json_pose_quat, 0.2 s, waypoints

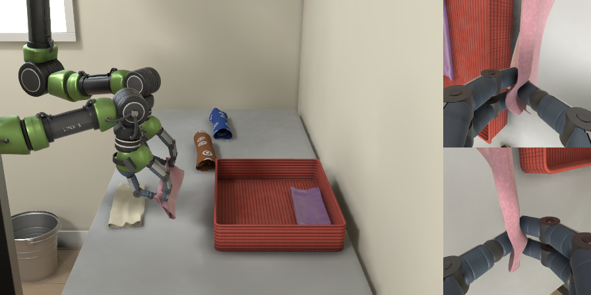R 416 -121 980, 54 -1 -84, 84 -2 54, 0, tips 0 -5 141, 12 8 144, -12 9 144. L 414 91 980, 54 -1 -84, -84 1 -54, 0, tips 0 6 145, 12 -5 147, -12 -6 147. Base. Camera 567 -1326 1587, 0 93 -37, 100 1 0
{"right": {"position": [0.416, -0.121, 0.980], "rotation": [0.200, 0.684, 0.672, 0.199], "gripper": 0.000, "thumb": [0.000, -0.005, 0.141], "index": [0.012, 0.008, 0.144], "middle": [-0.012, 0.009, 0.144]}, "left": {"position": [0.414, 0.091, 0.980], "rotation": [0.197, -0.673, 0.684, -0.203], "gripper": 0.000, "thumb": [0.000, 0.006, 0.145], "index": [0.012, -0.005, 0.147], "middle": [-0.012, -0.006, 0.147]}, "base": [0.000, 0.000, 0.000]}

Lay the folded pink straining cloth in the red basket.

{"right": {"position": [0.416, -0.120, 0.980], "rotation": [0.201, 0.684, 0.673, 0.199], "thumb": [0.000, 0.011, 0.131], "index": [0.012, -0.007, 0.137], "middle": [-0.012, -0.006, 0.137]}, "left": {"position": [0.415, 0.093, 0.980], "thumb": [0.000, -0.022, 0.127], "index": [0.012, 0.019, 0.134], "middle": [-0.012, 0.017, 0.135]}, "base": [0.043, 0.041, 0.000]}
